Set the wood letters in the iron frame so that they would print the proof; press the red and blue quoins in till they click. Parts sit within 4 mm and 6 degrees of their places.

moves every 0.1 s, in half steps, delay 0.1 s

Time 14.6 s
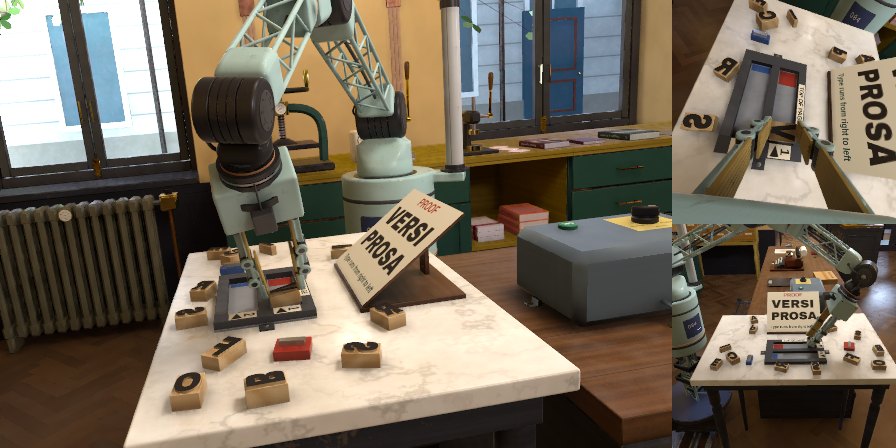C514 R470578473502585552597486519050e494456533

R506516496496498522500
R506512496497498521500
R503506499497500510510
R502502501499500502508
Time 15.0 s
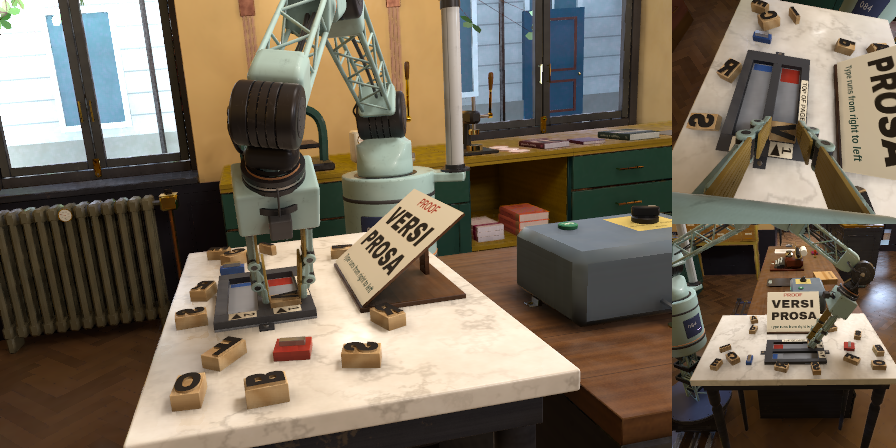C514 R471581472490586550598500519050e500454532

R500502500
hold
hold
hold
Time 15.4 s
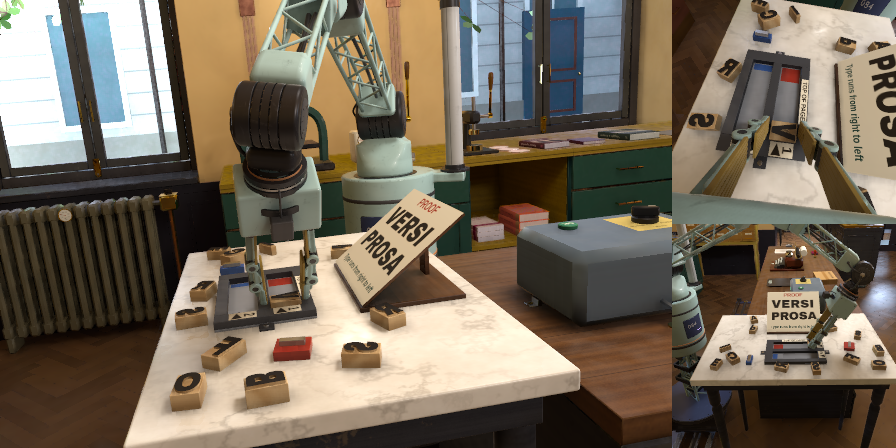C514 R471581472490586550598500519059e500454533

hold
R502478501
R504456506500502500509
R509440531
R517440557500504500500
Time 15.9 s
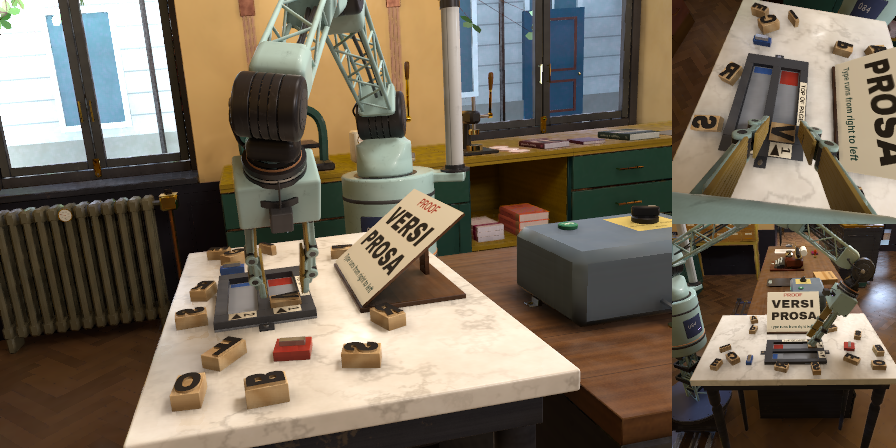C514 R472575474490586550598500519061e501447536

R525448581500508500500
R531462593500508500500
R534478601501508498500
R535484602501510498500
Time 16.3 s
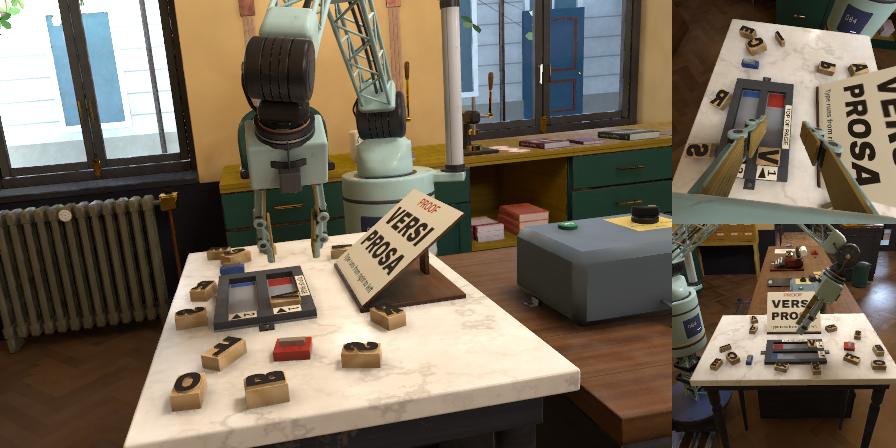C514 R476566489492587549599501515068e503430545

R533490602503510499500
R532494604504508497500
R534498605504508497500
R534502605504510497500
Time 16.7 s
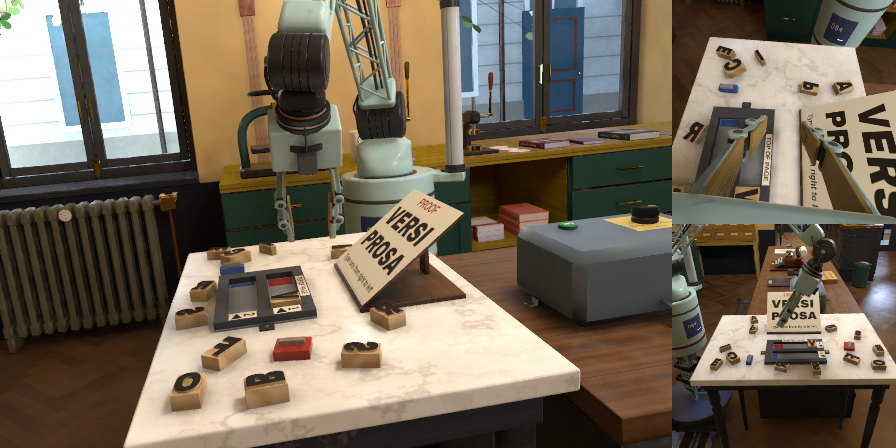C514 R483564511494587549600501510068e505414558

R534508603503510499500
R533512602503508499500
R531516597502506496500
R529522587502506496500
